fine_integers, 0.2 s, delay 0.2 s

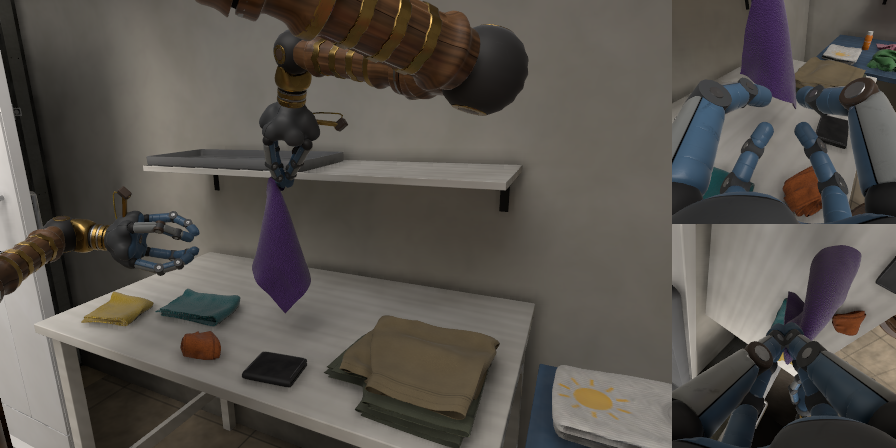R 642 -47 394, 28 32 -91, -94 30 -18, 0, tips 0 -7 182, 10 1 183, 3 13 182, -12 1 181. L 506 142 249, 49 -86 -13, -57 -43 70, 44, tips 0 32 179, 32 0 179, 0 -32 179, -32 0 179. Base. Camera -216 -629 545, 85 45 -25, 46 -89 -3
64216,-4713,39361,-16384,21621,1268,49,0,-723,18241,951,118,18330,345,1285,18239,-1206,60,18114,50568,14200,24861,17791,-2426,9561,4383,0,3180,17873,3173,-5,17896,-5,-3163,17914,-3169,16,17902,0,0,0

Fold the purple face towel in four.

64209,-4722,39371,-16378,21626,1274,0,0,1633,16989,-2277,41,16416,-23,-1785,16235,1641,9,16274,50571,14206,24859,17791,-2426,9561,4435,0,3127,17848,3208,-5,17910,-5,-3200,17929,-3204,16,17916,5,-15,-2
